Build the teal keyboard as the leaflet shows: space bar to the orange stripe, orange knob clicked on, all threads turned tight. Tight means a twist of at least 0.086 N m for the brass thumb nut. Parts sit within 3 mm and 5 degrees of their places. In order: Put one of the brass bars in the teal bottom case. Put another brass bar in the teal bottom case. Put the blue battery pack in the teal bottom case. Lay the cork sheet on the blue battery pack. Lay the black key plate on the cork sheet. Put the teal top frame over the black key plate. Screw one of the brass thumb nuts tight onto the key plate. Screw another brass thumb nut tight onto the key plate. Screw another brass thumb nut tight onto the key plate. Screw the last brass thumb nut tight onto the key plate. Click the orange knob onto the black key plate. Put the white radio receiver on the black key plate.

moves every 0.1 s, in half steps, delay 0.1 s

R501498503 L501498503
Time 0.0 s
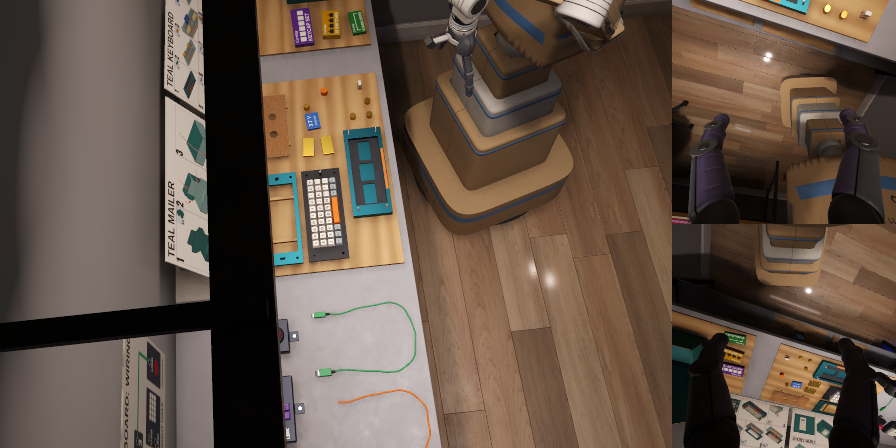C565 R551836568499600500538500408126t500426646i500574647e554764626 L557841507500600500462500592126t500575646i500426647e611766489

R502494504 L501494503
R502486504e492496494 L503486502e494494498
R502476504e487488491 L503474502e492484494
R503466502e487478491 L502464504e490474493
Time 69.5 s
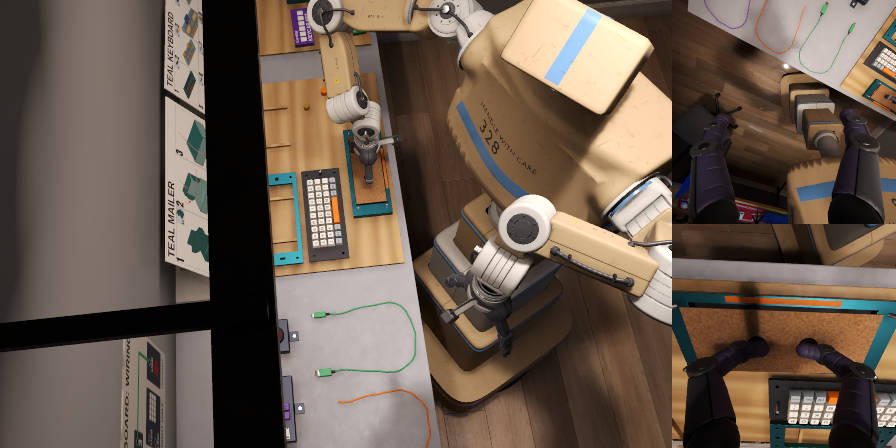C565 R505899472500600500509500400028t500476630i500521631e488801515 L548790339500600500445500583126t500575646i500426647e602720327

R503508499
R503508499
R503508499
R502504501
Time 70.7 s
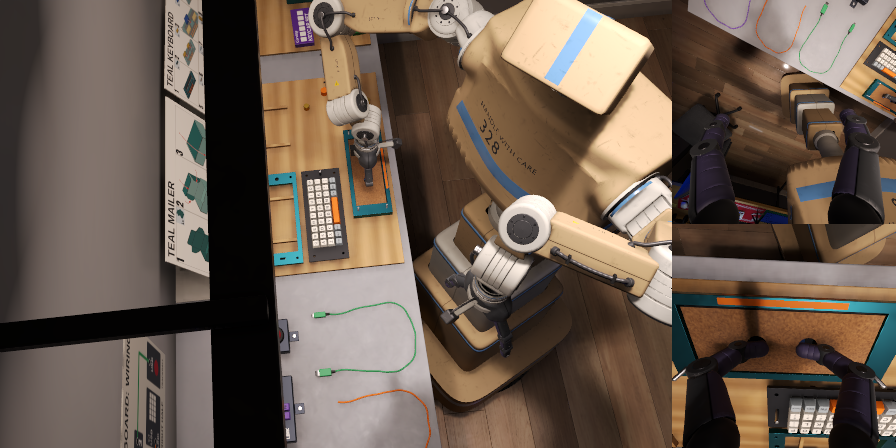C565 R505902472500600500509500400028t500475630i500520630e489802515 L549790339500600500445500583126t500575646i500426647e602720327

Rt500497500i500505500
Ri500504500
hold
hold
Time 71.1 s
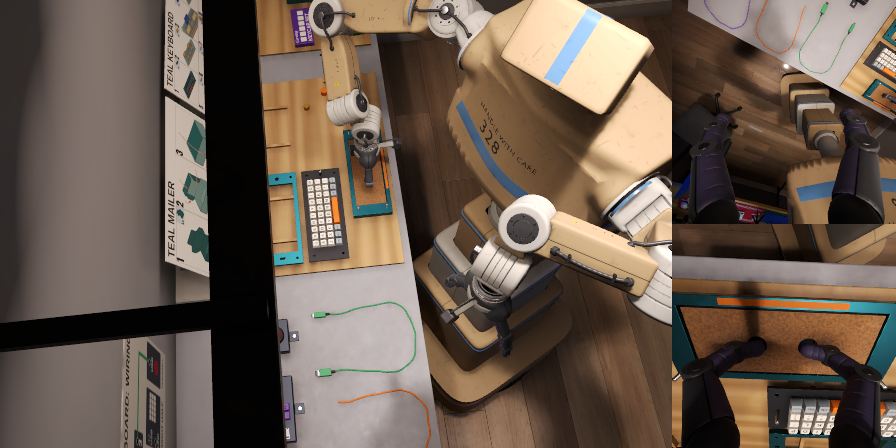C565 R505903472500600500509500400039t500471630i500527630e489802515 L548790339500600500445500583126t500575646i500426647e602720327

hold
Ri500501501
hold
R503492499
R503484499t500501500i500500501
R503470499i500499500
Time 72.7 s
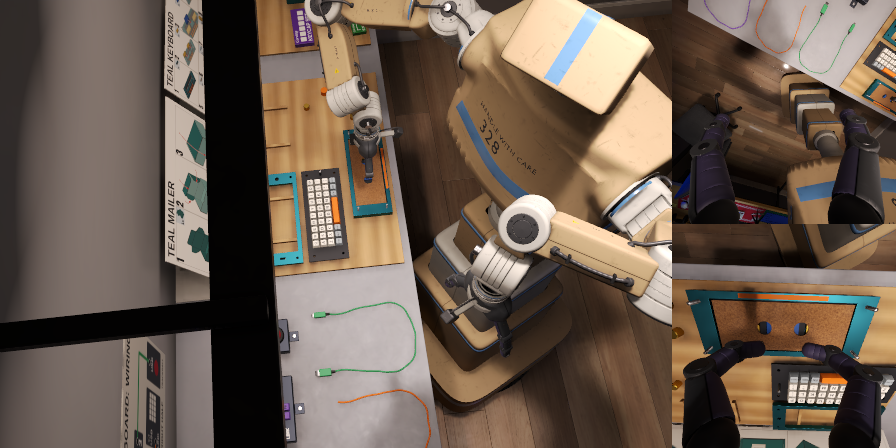C565 R505890472500600500508500400038t500472630i500527631e487796517 L548790339500600500445500583126t500575646i500426647e602720327

hold
Rt500499503i500502502
Rt500490510i500512510
Rt500474516i500529516
Rt500460513i500536514
Rt500468507i500531507
Rt500480501i500520501
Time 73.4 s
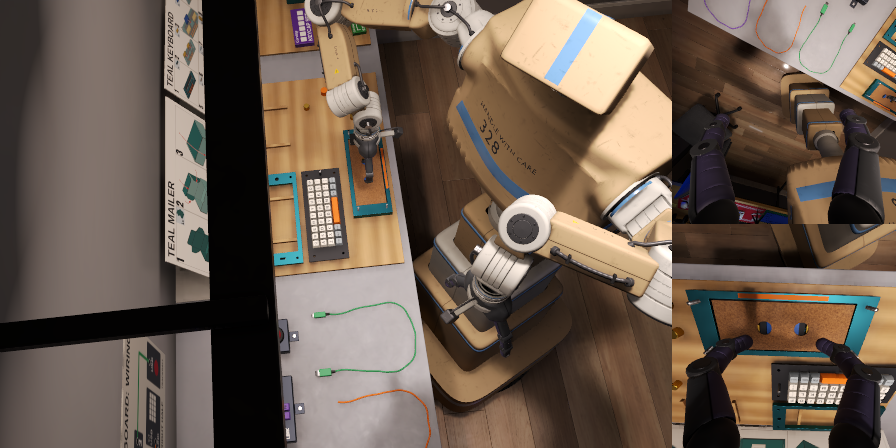C565 R505890472500600500508500400088t500448646i500552646e487796516 L548790339500600500445500583126t500575646i500426647e602720327

Rt500490499i500511499
hold
hold
R494480491500486500500t500512500i500488500
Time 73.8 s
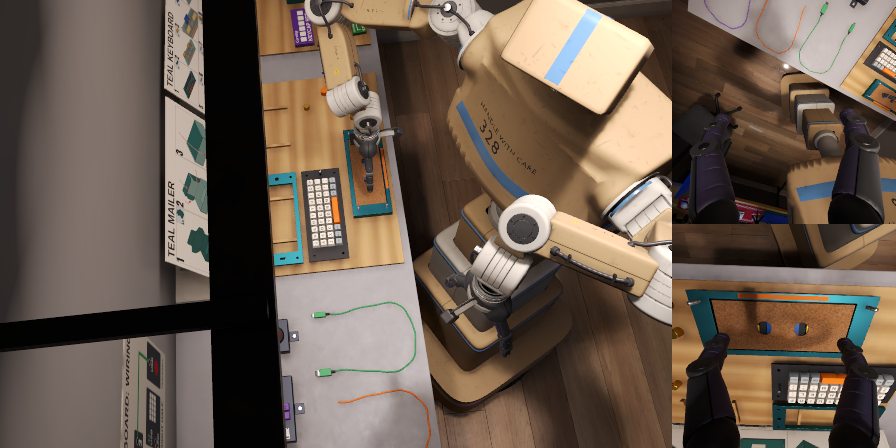C565 R505890472500600500508500400126t500426646i500573647e487796516 L548790339500600500445500583126t500575646i500426647e602720327

R483466479500468500500t500513500i500488500
R468474461500442500500t500512500i500489500e479482464
R456490448500422500500t500508499i500490499
R449496443500412500500t500506500i500490500
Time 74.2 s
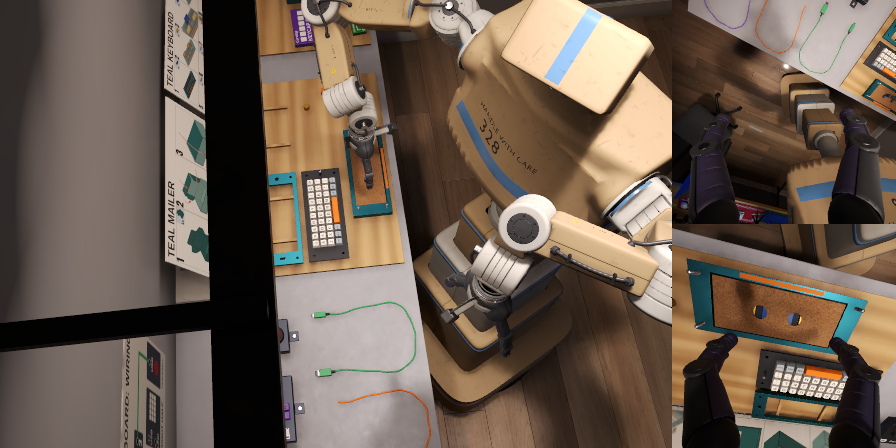C565 R501886467500600500533500406108t500438646i500562647e485794513 L549790339500600500445500583126t500575646i500426647e602720327

R448496442500410500500t500505500i500496500
R447496439500408500500t500505500i500496500
R449496441500410500500t500498500i500494500
R450496442497410501500t500499500i500498500
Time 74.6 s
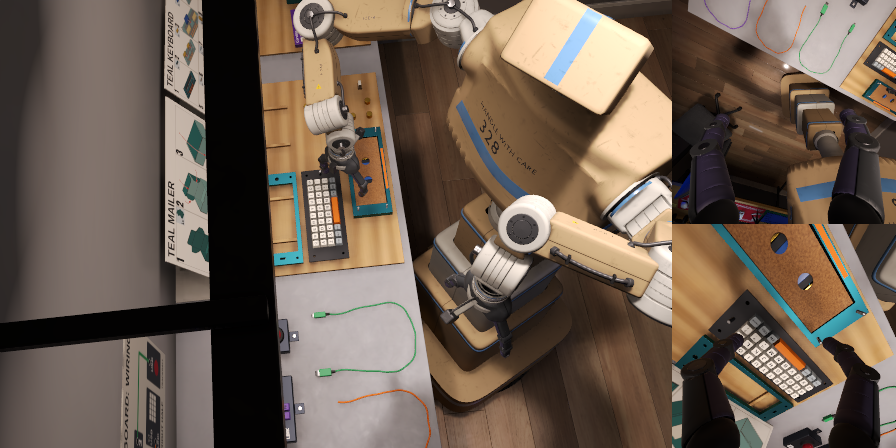C565 R489885455501600500584500446093t500445646i500555647e481793501 L548790339500600500445500583126t500575646i500426647e602720327

R452500446497414501500t500502500i500499500e490484444
R466512462499438502500i500496500e494492452
R481520478499464502500i500501500e500508468
R494514491499484502500t500503500i500495500
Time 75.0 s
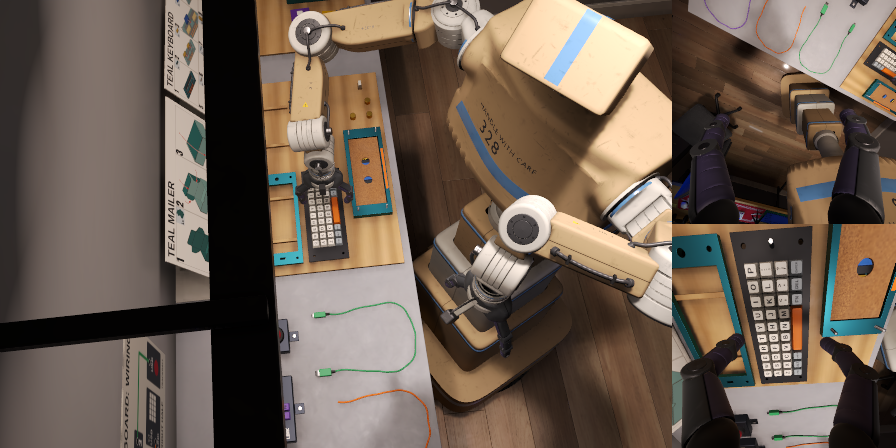C565 R478887443501600500600499506087t500447646i500550647e479792489 L548790339500600500445500583126t500575646i500426647e602720327

Rt500501500i500503500
R503498502i500502500
Rt500499500
hold
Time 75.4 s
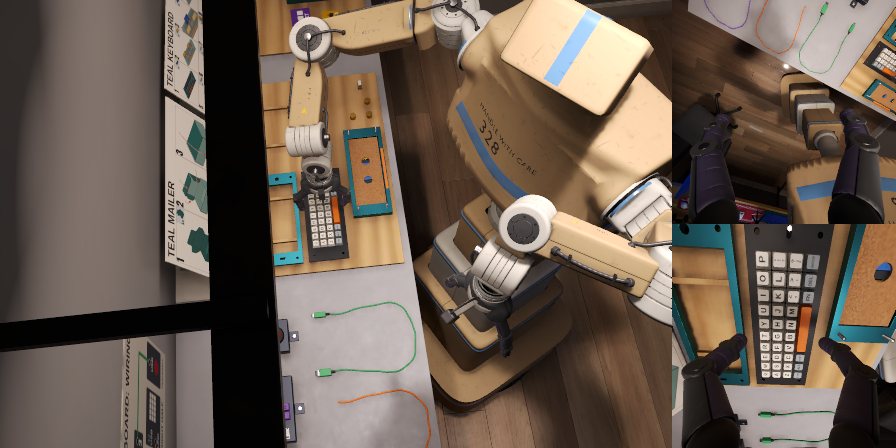C565 R477889442500600500599500510086t500448646i500551647e479792488 L549790339500600500445500583126t500575646i500426647e602720327

hold
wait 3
R503500499
R503504499
R502506501
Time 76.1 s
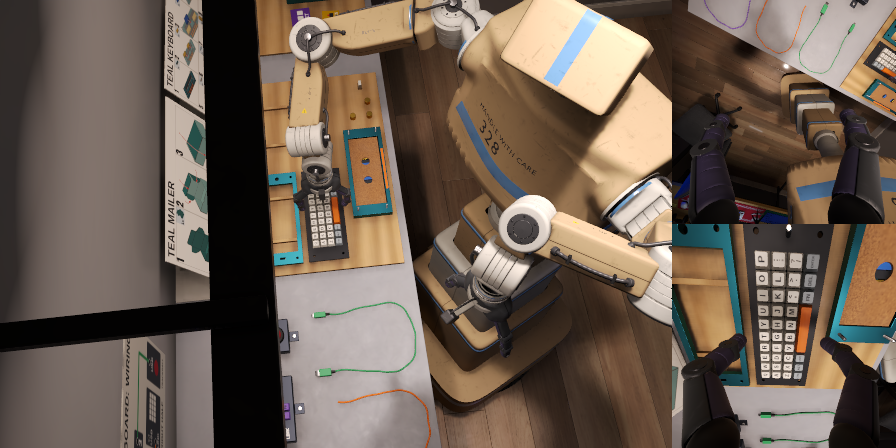C565 R477889442500600500600500510088t500447646i500552647e479792488 L549790339500600500445500583126t500575646i500426647e602720327

R502508501
R502508501
R503506502
R502506501
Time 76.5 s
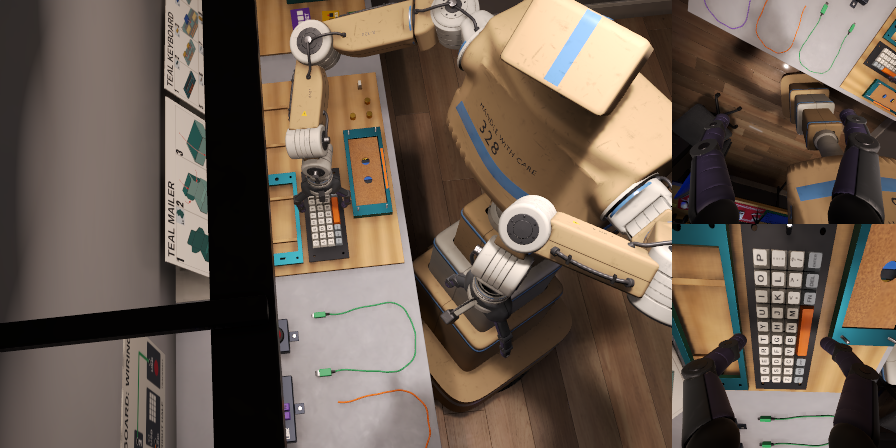C565 R477892442500600500600500510088t500447646i500552647e479793488 L549790339500600500445500583126t500575646i500426647e602720327

R502508501
R503508499
R503506499
R503506502
